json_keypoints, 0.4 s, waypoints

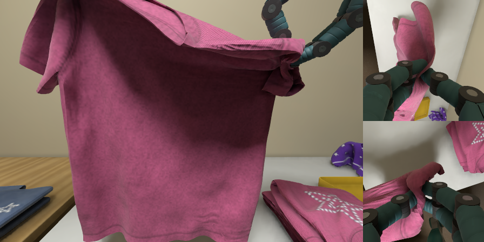R 401 -144 353, 35 14 -93, -32 -91 -26, 0, tips 0 -12 143, 12 0 145, -12 0 146. L 407 150 443, 38 -13 -92, 93 2 38, 0, tips 0 5 145, 12 -3 147, -12 -3 147. Base. Head 0 9. Camera 201 0 297, 99 0 -15, 0 -100 0
{"right": {"points": [358.9, -160.1, 463.8, 404.5, -134.6, 355.3, 398.1, -152.9, 350.2], "thumb": [0.0, -12.1, 142.9], "index": [11.5, -0.3, 144.8], "middle": [-11.5, 0.0, 145.8]}, "left": {"points": [361.7, 165.6, 553.2, 416.3, 149.9, 447.0, 397.8, 149.5, 439.5], "thumb": [0.0, 5.2, 145.4], "index": [11.5, -3.2, 146.8], "middle": [-11.5, -3.2, 147.3]}, "base": [0.0, 0.0, 0.000], "head": [0.001, 0.150]}

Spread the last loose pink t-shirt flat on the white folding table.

{"right": {"points": [331.0, -160.0, 459.1, 371.2, -135.0, 348.4, 365.9, -153.8, 344.1], "thumb": [0.0, 11.6, 129.5], "index": [11.5, -19.1, 132.8], "middle": [-11.5, -20.9, 133.0]}, "left": {"points": [333.4, 166.2, 546.2, 383.3, 150.8, 437.7, 364.4, 150.5, 430.9], "thumb": [0.0, -24.7, 125.1], "index": [11.5, 21.8, 132.4], "middle": [-11.5, 21.9, 132.4]}, "base": [0.0, 0.1, 0.000], "head": [-0.001, 0.147]}
